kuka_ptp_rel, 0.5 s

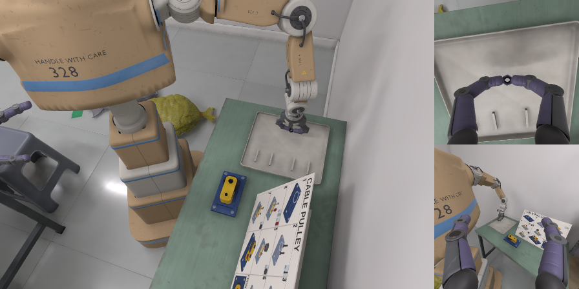R joints 37 47 -12 121 -61 40 159, 301 -115 522, -13 99 -7, 99 13 0, 126, tips 0 -74 146, 0 74 147. L joints 53 77 -113 83 -41 -8 -27, 138 595 40, -17 12 -98, 57 82 0, 11, tips 0 16 130, 0 -12 130. Torso joints 623. Base. Camera 735 254 993, -54 4 -84, 20 98 -8

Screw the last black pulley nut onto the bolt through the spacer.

R: PTP_REL {A1 -0.06, A2 0.00, A3 0.02, A4 0.06, A5 0.02, A6 -0.03, A7 0.00}
L: PTP_REL {A1 7.39, A2 -9.54, A3 2.19, A4 14.75, A5 -13.99, A6 -12.27, A7 11.70}
L: GRIP(0.0)
